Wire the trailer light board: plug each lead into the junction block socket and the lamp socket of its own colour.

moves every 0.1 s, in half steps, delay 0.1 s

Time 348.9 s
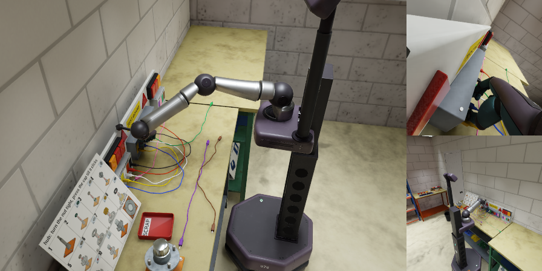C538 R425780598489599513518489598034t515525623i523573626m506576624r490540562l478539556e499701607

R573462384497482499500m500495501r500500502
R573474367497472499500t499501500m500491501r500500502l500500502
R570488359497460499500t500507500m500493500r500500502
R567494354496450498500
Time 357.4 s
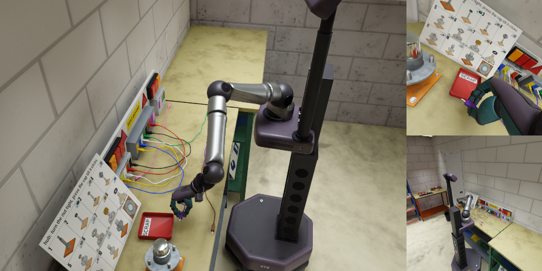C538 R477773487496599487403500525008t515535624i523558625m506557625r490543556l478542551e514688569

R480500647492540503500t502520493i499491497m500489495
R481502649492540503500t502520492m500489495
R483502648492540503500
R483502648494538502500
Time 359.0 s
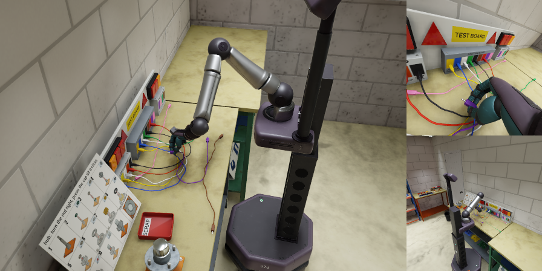C538 R463775581471595486458500591008t515535624i524558625m507557625r490543556l478542551e515667623

R483502645498540508500
R483502645498540508500
R482502643498540508500t501518494i498492497m499490495
R481502645498540508500
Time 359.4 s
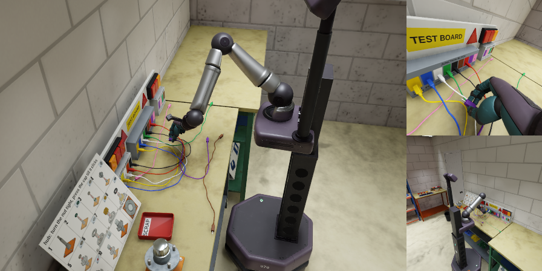C538 R459775605465593492479500598008t515535624i524558625m507557625r490543556l478542551e518665633

R481502645501538509500
R481502645501536509500e519508555
R478506641500530507500t501517494i499493498
R468512636499524506500
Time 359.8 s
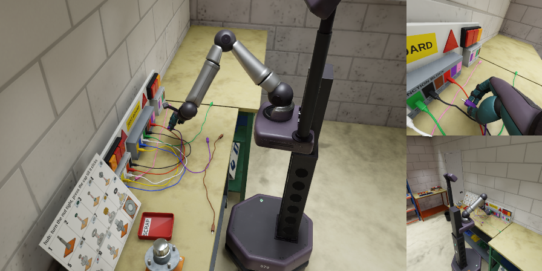C538 R456776629460592500501500600008t515535624i524558625m507557625r490543556l478542551e522665641

R456522613501518504500
R442534579t501516494m499491495
R439536542t501515495m499491496
R450532520i499494498
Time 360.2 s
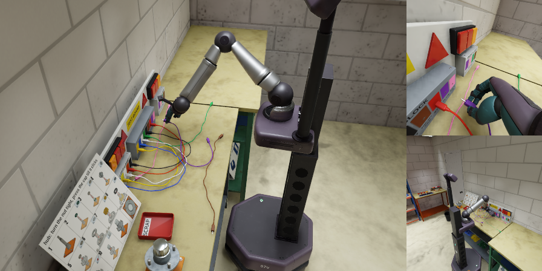C538 R448780647458591504510500599008t515535624i524558625m507557625r490543556l478542551e522670648

R468520507
hold
hold
hold
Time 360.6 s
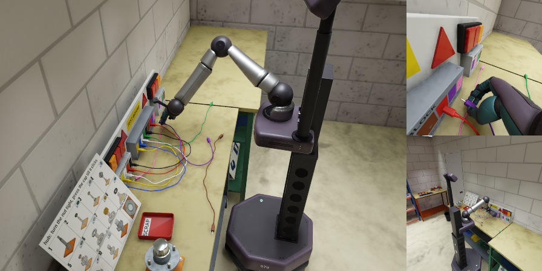C538 R442783648458591505511500599008t515535624i524558626m507557625r490543556l478542551e518676648

hold
hold
hold
hold
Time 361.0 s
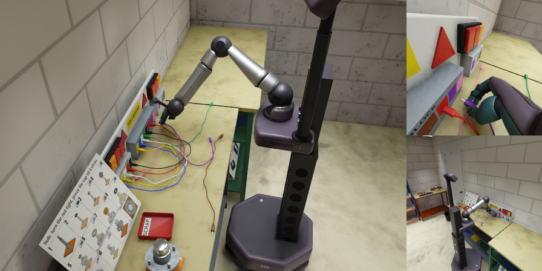C538 R442784648458591505511500599008t515535624i524558626m507557625r490543556l478542551e518676648

R494494502498502487500
R485490503496502473500t500514495m499492496
R476486504495504457500
R472486505495504450500
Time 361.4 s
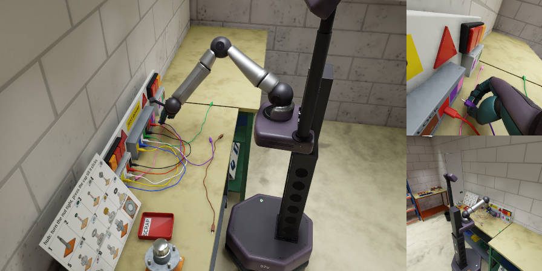C538 R441783649469595504512500599008t515535624i524558625m507557625r490543556l478542551e517677648

R473488504494502456500t501515495m499491496
R480492502494500467500t501516495
R487494502496500481500t501516494i499493497
R489496502
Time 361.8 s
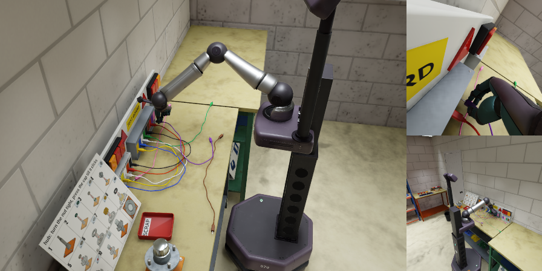C538 R438782649488599501513500599008t515535624i524558625m506557625r490543556l478542551e513682646

R494498502
R497498502t501517494m499490495
R498498501t501519493i498492497m499489495
Rt501520492
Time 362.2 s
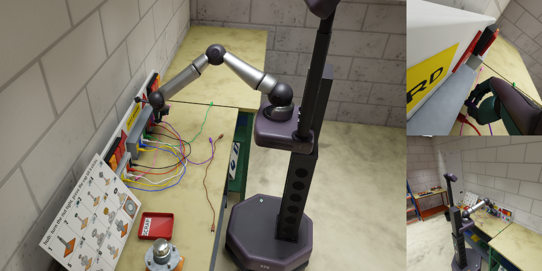C538 R436781649491600501513500599008t515535624i524558625m506557625r490543556l478542551e512684645

R498498501
R497498502
R494498502i498491497m500489494
R494498502
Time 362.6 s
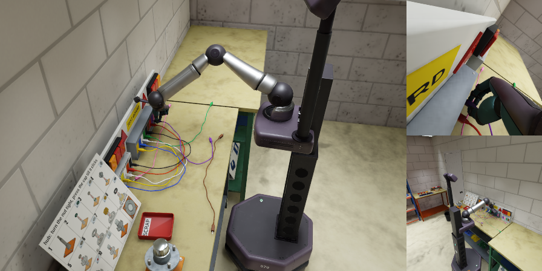C538 R436781649491600501513500599007t515535624i524558625m506557625r490543556l478542551e512685645

hold
hold
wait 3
R497500502501500504500t504531486i497486494m498484491
R492500503500500507500t506541477i496480491m497478487
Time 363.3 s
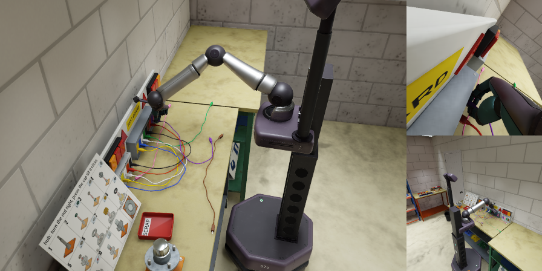C538 R435781649491600501513500599007t515535624i524558625m507557625r490543556l478542551e511685645

R487498502500500507500t506541476
R482496503t506542475i497479490m496477486
R481496504
R478496503
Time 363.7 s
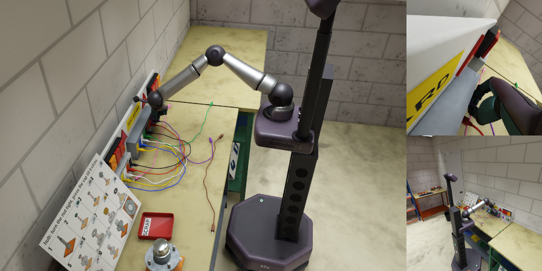C538 R433781649488599501513500599006t514536623i521557625m507557625r490543556l478542551e511686645

R481496504
hold
hold
hold
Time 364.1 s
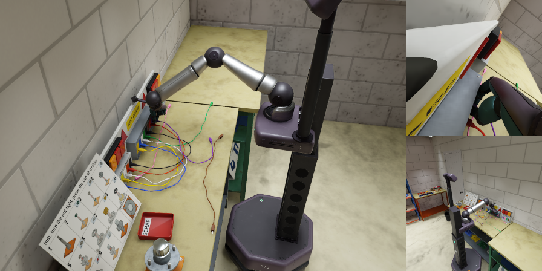C538 R432781650489599501513500599006t512536623i520557625m506557625r490543556l478542551e510687644

R494496502
R498496501
R503498501
R507498500t507533485i500481492m499482491
Rt502512496i500494498m500494497
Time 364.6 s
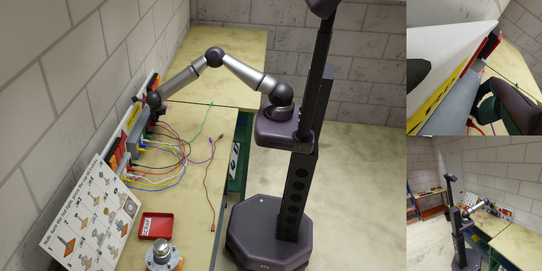C538 R432781650489599501513500599006t513536623i520557625m506557625r490543556l478542551e510687644

R503498501t499499500i499501500m500501500
Rt499497500i499503500m499503500
Rt499496500i499505500m499505500
Rt501494500i501508500m500507500r500498503l501498502
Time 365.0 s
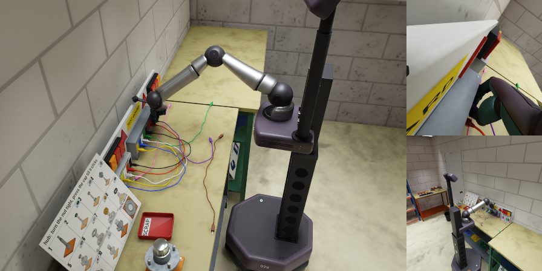C538 R432781650488599501513500599011t513533624i520559625m506559625r490543556l478542551e511686645

R503496501t501494500i502508500m500507500r500497504l501497503
R512484499501496502500t502484500i503517500m500516500r500498506l500498505
R519472496500488500500t501475500i502526500m500525500
R532462493500466500500t501460499i501533500m500533500r500500502l501500503
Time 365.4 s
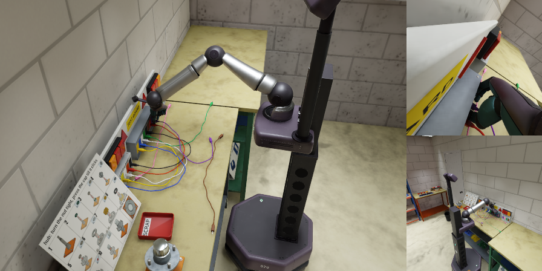C538 R432781650488599501513500599030t514526624i522571625m506570625r490540560l479539555e511686645

R539460490500442500500t501459495m500526500r500500502l501500502
R544464487499422498500t501464491i501511498r500500502
R545464491500412500500t500494498r500500502l500500502
R539464490499408498500t499507503r500500502
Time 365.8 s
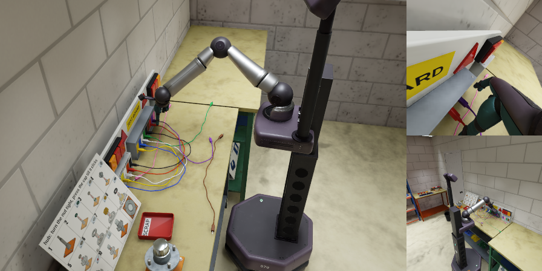C538 R438775648488599498487500599096t516481620i523602625m506604626r490540564l479539558e519675649

R535462491500408500500t499510504r500500502e584444551
R528460491502408499500e581456551
R526464492502408499500
R525474490502408499500
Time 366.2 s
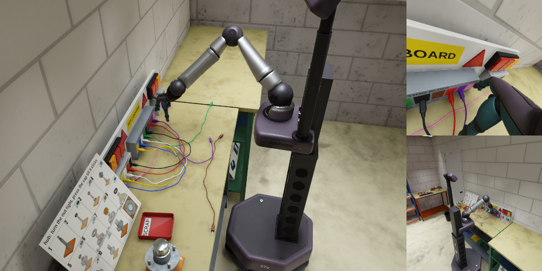C538 R444769646492599492434500575096t515488623i524602626m506605626r490540566l479539559e536663659

R526490492500410500500
R526504492500418500500
R524516493498430501500
R523520491500450500500
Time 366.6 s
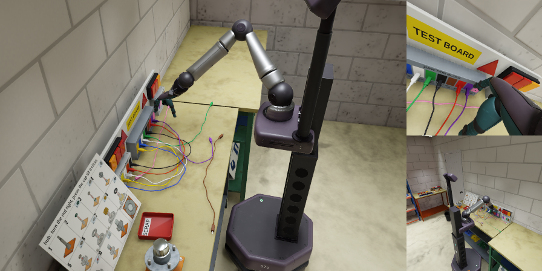C538 R448767645497599490406500535096t515489623i524602626m506605626r490540566l479539559e544663667

R520520494501468502500
R515514494501484502500
hold
hold
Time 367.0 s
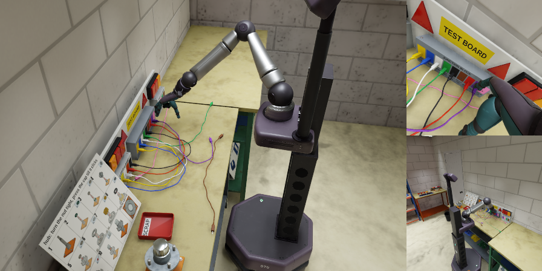C538 R450770644498599490402500517096t515489623i524602626m506605626r490540566l479539559e546665670

hold
R502500499
hold
B500496500
B501487500
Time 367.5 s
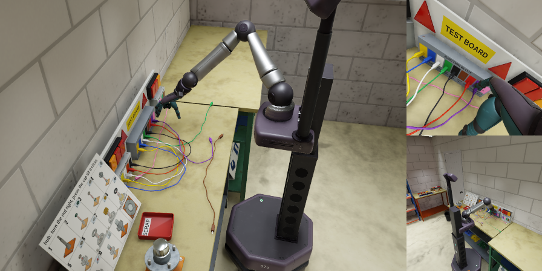C538 R451771644498599490401500517096t515489623i524602625m506605626r490540566l479539559e546666670

B501479500
B501480500
hold
B500498500
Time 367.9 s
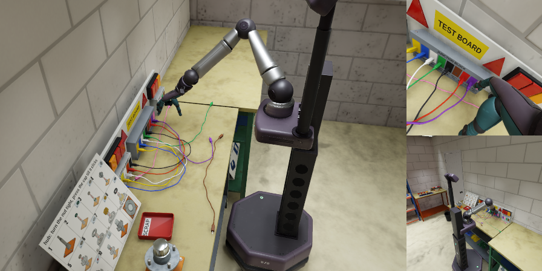C538 R452771652498599489401500517096t515489623i524602625m506605626r490540566l479539559e548666677

B500500500
B500499500
B501497500
B501495500
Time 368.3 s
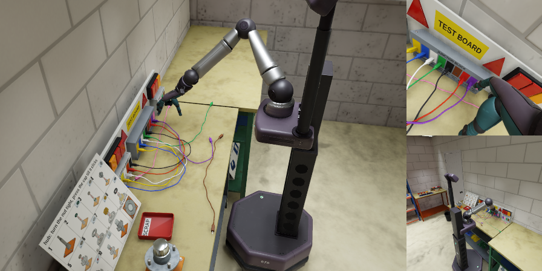C538 R452771651498599490401500517096t515489623i524603625m506605626r490540566l479539559e548666677

B500494500
B500493500
B500493500
B501492500
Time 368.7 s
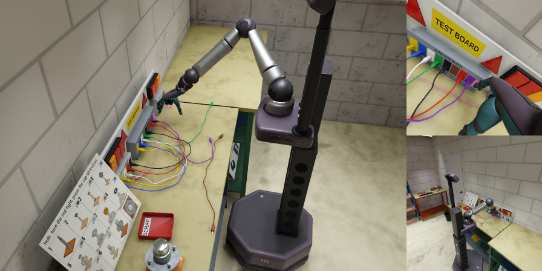C538 R453770653498599490401500517096t515489623i524603625m506605626r490540566l479539559e548666679

B500491500
B501490500
B501490500
B501490500
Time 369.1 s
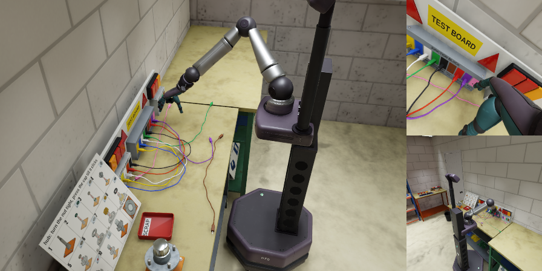C538 R453770657498599490401500517096t515489623i524603625m506605626r490540566l479539559e549666683

B500490500
B500489500
B501489500
B501488500
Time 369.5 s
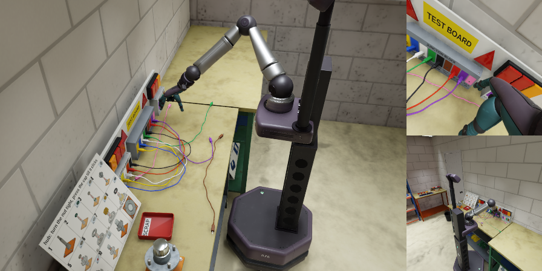C538 R454770662498599490401500517096t515489623i524603625m506605626r490540566l479539559e550666688

B501488500
B500488500
B500489500
B500489500
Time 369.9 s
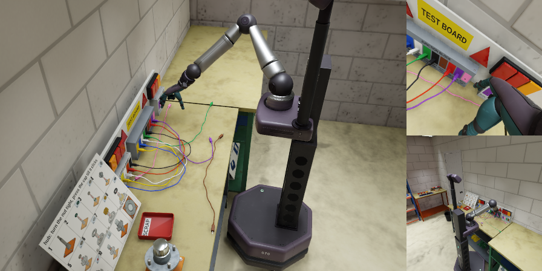C538 R455771666498599490401500517096t515489623i524603625m506605626r490540566l479539559e550666692

B501489500
B501490500
B501490500
B501491500
